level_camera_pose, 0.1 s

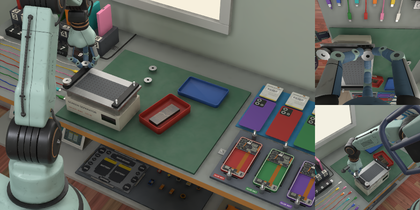R -267 1079 1442, 0 100 0, 86 0 51, 23, tips 0 -18 146, 18 10 145, -17 10 146. Base. Camera 1222, -1 66 75, 100 2 0
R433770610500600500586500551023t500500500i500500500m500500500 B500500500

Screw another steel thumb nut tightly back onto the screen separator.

R433770611500600500600500509008t500511495i485495493m515489491
